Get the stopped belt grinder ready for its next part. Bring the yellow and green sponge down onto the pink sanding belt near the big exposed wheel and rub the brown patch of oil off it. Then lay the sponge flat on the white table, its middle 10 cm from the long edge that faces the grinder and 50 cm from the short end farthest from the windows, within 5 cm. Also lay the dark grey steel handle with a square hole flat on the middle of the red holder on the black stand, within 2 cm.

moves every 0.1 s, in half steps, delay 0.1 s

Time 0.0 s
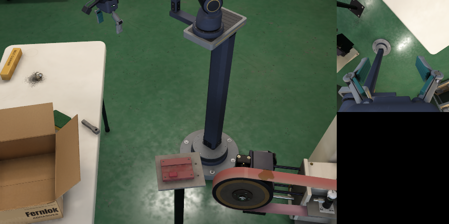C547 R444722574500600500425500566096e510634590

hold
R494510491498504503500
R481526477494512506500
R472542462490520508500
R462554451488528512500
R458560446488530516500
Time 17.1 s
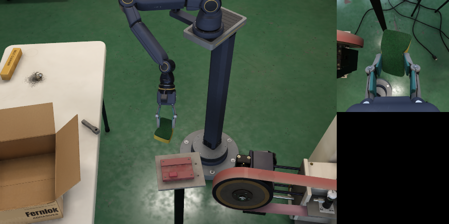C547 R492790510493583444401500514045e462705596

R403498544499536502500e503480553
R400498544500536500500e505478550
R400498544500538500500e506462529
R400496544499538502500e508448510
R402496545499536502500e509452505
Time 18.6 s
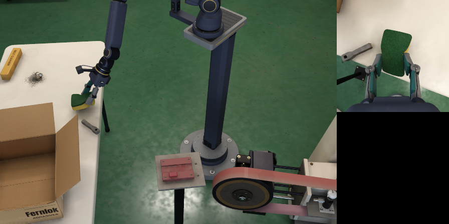C547 R411790546446581477461501592045e464687602

R467544508
R485542502500504500500
R497528498
hold
hold
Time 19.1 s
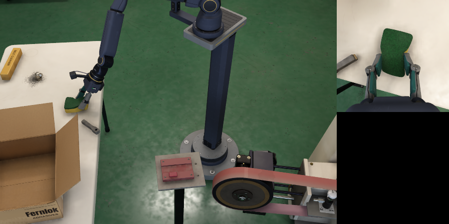C547 R406798547445581480466501594045e462696601

R500502500500500500540
R501502498500500500540
R501502498500498500540
R502502501500498500540
R502502501500500500540
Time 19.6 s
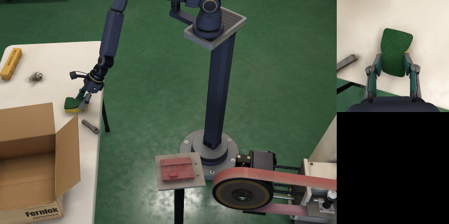C547 R406798547445581479466500594052e462696601

R500502500500500500540
hold
hold
hold
hold
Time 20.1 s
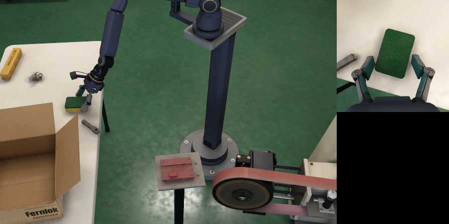C547 R406799547445581479466500594089e462696601

hold
hold
hold
hold
R506472501
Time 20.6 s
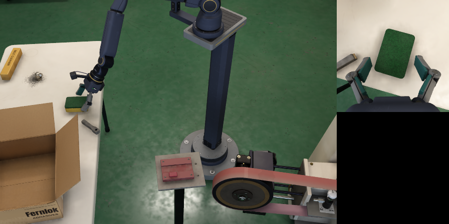C547 R406799547445581479466500594092e462696601

R515448502501504498497
R519450493504514493500
R517464480505522489492e512448442
R515480472502528485500e509468435
R511492467503532483488e507492443
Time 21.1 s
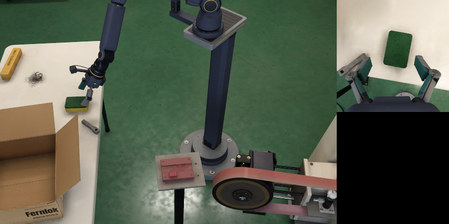C547 R410788544449585489480501598091e465684592

R512496465503532483500e502508454
R514498466502532482489
R514500466500534481500
R513498463499532483494
R512498465497532482500
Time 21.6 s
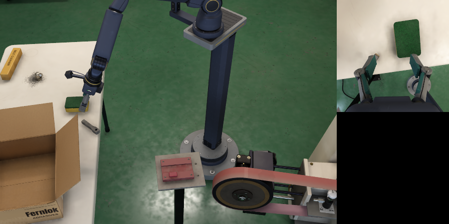C547 R414787534463593504512500599072e465688582

R514498466497532482495
R514500466496532483500
R512498465495532485495
R510498464493532484500
R512498465491532485495
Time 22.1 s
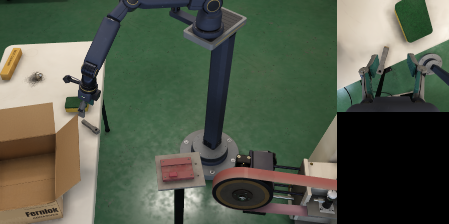C547 R417787524481598509542500591062e466696573

R512498465491532485500
R511498467492530486497
R508498472492524490500
R504498482494518494500
R504500490
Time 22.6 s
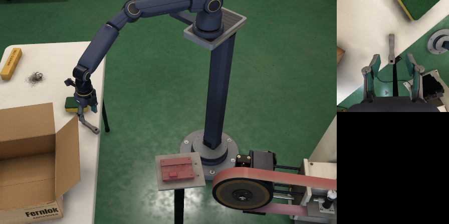C547 R420786516494600505564500577056e467702567

R502502497498502499500
R500500500
hold
hold
hold
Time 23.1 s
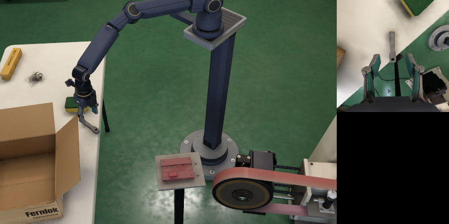C547 R420786516495600504564500576056e467702567

R498518499500500500487e498518499
R498536499500500500479e500532496
R500546500e502536492
R500548500500502500478
R500542500
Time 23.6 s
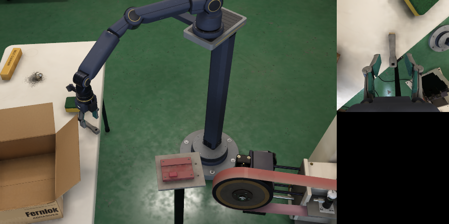C547 R420795516495600504565500576048e468710566

R500532500
R500518500
hold
hold
R500498500499500502466
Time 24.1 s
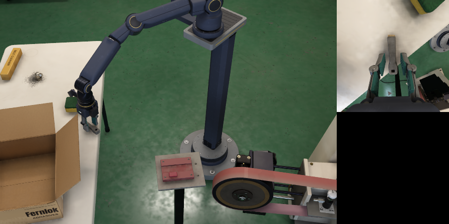C547 R420800516495600504565500576034e469713564

hold
hold
hold
hold
hold
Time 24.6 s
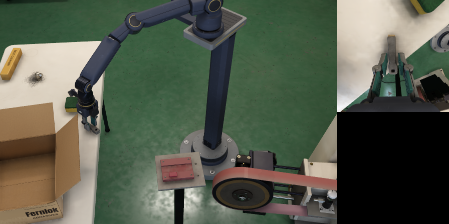C547 R420799516494600504565501576016e468712565

hold
hold
hold
hold
R501498498
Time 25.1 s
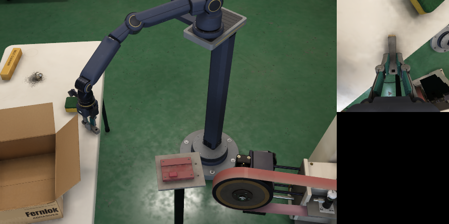C547 R420799516495600504565501576015e468712565

R507482493
R516464486
R527452475
R537446466501500498500
R535454470
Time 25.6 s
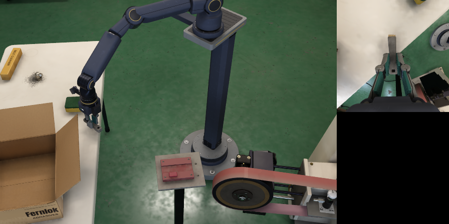C547 R426790511495600504565500576015e469703564

R525470478
R513486487
R505494496
R500498500
hold
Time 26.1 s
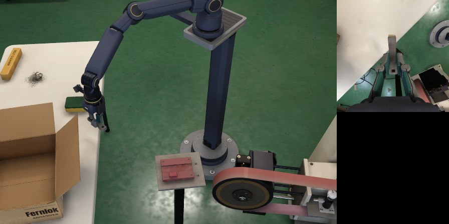C547 R430786508495600504565500576015e470700563

R504498498500498500500
R524492484498492499500e500494500
R546484467497486498500e503486495
R565478451498480496500e509480485
R581474442499474494500
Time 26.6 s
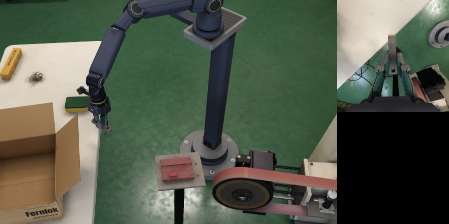C547 R439783501496600502557500582015e471697562

R585474437498472496500
R587474434498472496500
R586476436498474496500e526490462
R586478436499474497500e527496460
R585478435499474497500e533498454
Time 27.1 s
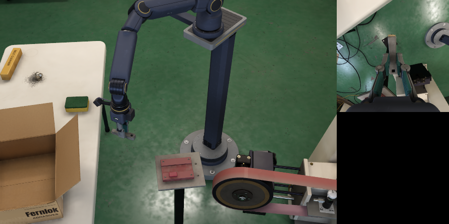C547 R463776483499600500534500594015e478692551

R585478435500474500500e540498450
R583478434499476502500e544500447
R583480434499476502500e551506444
R584480432501476503500e558510444
R584480432501476503500
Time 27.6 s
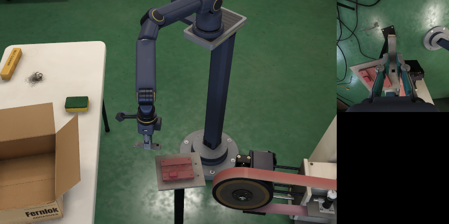C547 R487770465497600501510500599015e491694536

R582482431500476504500
R578484435499476506500
R563486447500482504500
R545490462498488503500
R523496479
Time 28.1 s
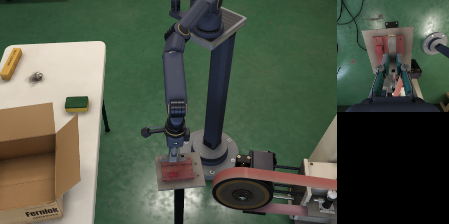C547 R506767449494600500491500600015e511699523

R507498493499498502500
hold
hold
R508514502
R517532503
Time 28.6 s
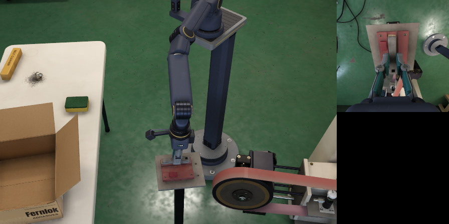C547 R507768448493600499490500600015e512699523

R517540503
R512536503
R506530501
R502524501
R500512500
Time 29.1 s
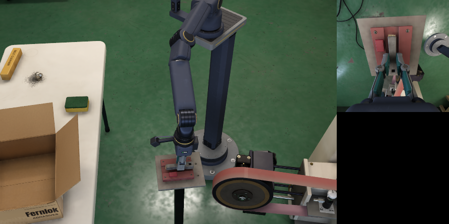C547 R510777449493600499490500600015e513703522

hold
hold
R500502500500500500512
hold
hold
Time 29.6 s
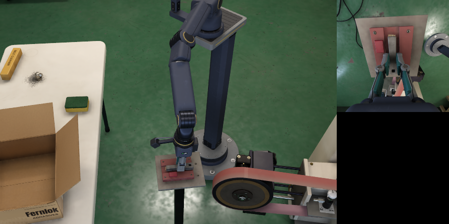C547 R510777449493600499490500600015e513703522

hold
hold
hold
R500490500
R502470501
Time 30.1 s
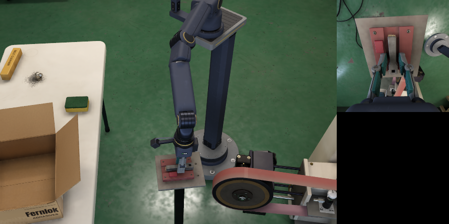C547 R510777449493600499490500600027e513703522

R503450507500500500526e485470509
R506436513
R511430521501500498540
R514426523501500498540
R514432520500500500540
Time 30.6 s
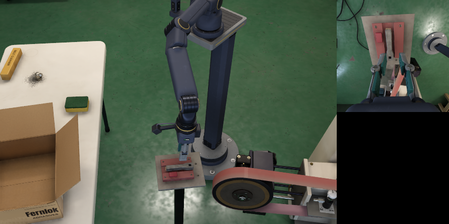C547 R512759453493600499490500600035e508689527

R509446515500500500540
R505466510503500499540
R501488506503500499540
R502498501500500500536
hold
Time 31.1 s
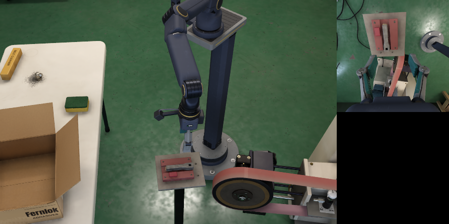C547 R514751455493600499490500600078e507683529

hold
hold
hold
hold
hold
